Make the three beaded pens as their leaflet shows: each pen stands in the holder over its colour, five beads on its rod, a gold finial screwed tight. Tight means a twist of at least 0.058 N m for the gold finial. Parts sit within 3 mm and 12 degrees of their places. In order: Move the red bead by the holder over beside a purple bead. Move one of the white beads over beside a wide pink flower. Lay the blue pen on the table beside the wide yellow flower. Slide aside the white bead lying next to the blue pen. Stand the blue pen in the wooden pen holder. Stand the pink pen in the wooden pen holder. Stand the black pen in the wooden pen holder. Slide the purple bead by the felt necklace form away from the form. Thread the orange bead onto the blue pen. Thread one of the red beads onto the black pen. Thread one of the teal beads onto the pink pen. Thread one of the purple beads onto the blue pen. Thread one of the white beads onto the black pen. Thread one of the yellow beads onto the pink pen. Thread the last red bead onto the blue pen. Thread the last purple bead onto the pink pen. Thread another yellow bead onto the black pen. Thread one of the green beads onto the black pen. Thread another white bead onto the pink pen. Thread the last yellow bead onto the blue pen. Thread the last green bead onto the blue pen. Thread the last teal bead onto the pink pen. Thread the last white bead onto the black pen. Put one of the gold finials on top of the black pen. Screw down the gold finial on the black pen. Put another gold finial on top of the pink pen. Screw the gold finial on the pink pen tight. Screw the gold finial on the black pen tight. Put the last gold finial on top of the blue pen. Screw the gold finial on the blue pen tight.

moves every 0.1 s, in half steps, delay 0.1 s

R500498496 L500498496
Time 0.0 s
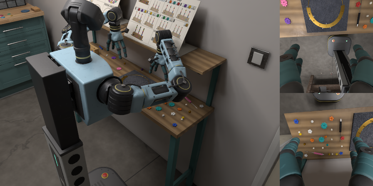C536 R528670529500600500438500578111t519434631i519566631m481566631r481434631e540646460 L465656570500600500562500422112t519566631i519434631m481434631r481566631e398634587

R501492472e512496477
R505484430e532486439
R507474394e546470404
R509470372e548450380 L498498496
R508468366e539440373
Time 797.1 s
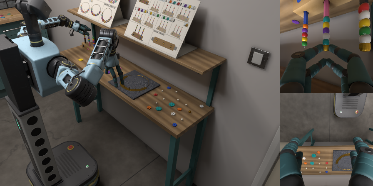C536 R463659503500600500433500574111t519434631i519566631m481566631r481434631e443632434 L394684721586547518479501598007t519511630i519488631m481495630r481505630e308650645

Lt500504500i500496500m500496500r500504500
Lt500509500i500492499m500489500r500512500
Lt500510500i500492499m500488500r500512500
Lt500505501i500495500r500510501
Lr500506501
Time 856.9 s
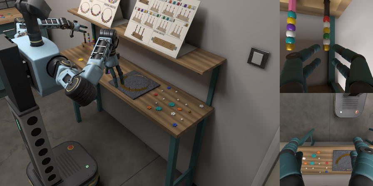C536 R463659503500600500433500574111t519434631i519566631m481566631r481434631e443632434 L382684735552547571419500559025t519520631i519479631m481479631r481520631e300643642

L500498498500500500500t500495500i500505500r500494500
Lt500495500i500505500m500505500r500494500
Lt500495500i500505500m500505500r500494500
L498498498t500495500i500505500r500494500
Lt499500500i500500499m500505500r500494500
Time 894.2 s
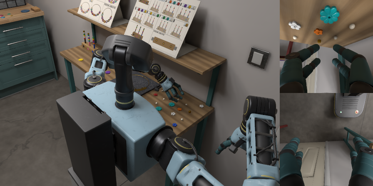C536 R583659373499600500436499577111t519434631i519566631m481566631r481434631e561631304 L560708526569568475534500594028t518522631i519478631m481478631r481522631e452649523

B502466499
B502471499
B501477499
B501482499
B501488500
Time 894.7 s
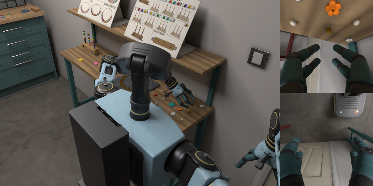C536 R594660361499600500436499577111t519434631i519566631m481566631r481434631e571631293 L571708514569568475535500594028t518522631i519478631m481478631r481522631e462649513

B500494500
hold
hold
hold
hold
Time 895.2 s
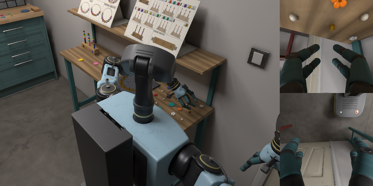C536 R595659360500600500436500577111t519434631i519566631m481566631r481434631e572631292 L573708513569568475535500594028t518522631i519478631m481478631r481522631e463649512

hold
L500516504497498490500
L499534512494496481500
L498548518490494477500
L500548518492494477500
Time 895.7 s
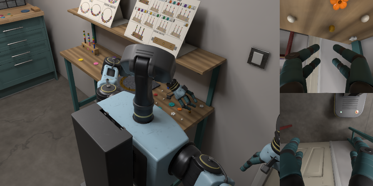C536 R596659359500600500436500577111t519434631i519566631m481566631r481434631e572631292 L573710513572565474534500594028t518522631i519478631m481478631r481522631e462651512

L501542514494494481500
L501534508497496488500
L502528504
L502522498
hold
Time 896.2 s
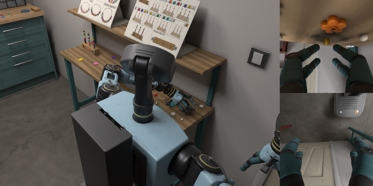C536 R596659360500600500436500577111t519434631i519566631m481566631r481434631e572631292 L574719516579555474531500595028t518522631i519478631m481478631r481522631e462661510

hold
hold
L498500500
Lt500495500i500510500m500505500r500495500
hold
Lt500495500i500506500m500505500r500495500
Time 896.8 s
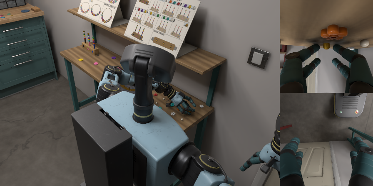C536 R596659360500600500436500577111t519434631i519566631m481566631r481434631e572631292 L574720516580555474531500595022t518519631i519481631m481480631r481520631e462661510

Lt500495500i500505500m500505500r500495500
Lt500495500m500505500r500495500
Lt500499499i500503499m500501499r500498499
Lt500496498i500508497m500506498r500494498
hold
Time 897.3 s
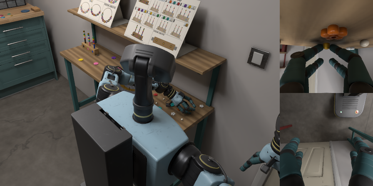C536 R596659360500600500436500577111t519434631i519566631m481566631r481434631e572631292 L574720516580555474531500595012t518514631i519486632m481486631r481514631e462661510

Li500506498m500504499r500496499
hold
hold
hold
L496486500498500498500
L492474503
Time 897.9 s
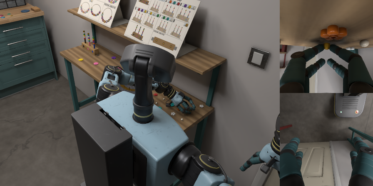C536 R596659360500600500436500577111t519434631i519566631m481566631r481434631e572631292 L574720516580555474531500595010t518513630i519488631m481490629r481509629e462661510

L481458512500496498500
L469450527500492500500
L451444545500486500500
L435442564500480500500
L424440577500476500500
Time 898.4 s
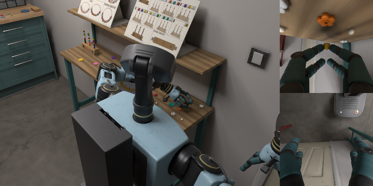C536 R596659360500600500436500577111t519434631i519566631m481566631r481434631e572631292 L568712521581554478526500597010t518513630i519488631m481490629r481509629e457657510

L417440582500474500500
L415440586498474498500i500506498m500501500
L415440588500472498500t500496499m500502499r500499499
L413440588500472500500i500507497r500498499
L413440586500472500500t500495499i500508497m500503499r500497499
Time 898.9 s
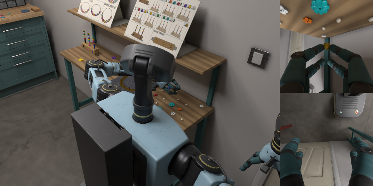C536 R595659360500600500436500577111t519434631i519566631m481566631r481434631e572631292 L552700539584554494507500600009t518513630i519488631m481491629r481509629e442651507

L415440588500472500500
L415442586500472500500
L415440588500472500500i500507497m500499500r500501500
L415440588500472500500t500497499i500506498
L413440588500472500500i500505498m500498501r500502501
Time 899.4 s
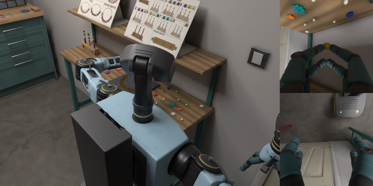C536 R595659360500600500436500577111t519434631i519566631m481566631r481434631e572631292 L534687558583554511487500599009t518513631i519488631m481492629r481508629e432648502

L417442582500474500500m500498501r500502501
L440458558500480500500
L467478531i500507498m500501500r500499500
Lt500496498
Lt500497499i500505498m500499500r500501500
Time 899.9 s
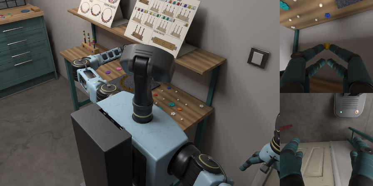C536 R595659360500600500436500577111t519434631i519566631m481566631r481434631e572631292 L521679571581554522473501596009t518513631i519488631m481491629r481509629e428646500

hold
hold
hold
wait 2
L500498496
hold
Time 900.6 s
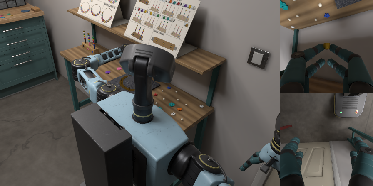C536 R595659360500600500436500577111t519434631i519566631m481566631r481434631e572631292 L521679572581554523473501596010t518513631i519488631m481490629r481510629e428646500

hold
hold
hold
B500503500
B500508500
L498500500 B499514500
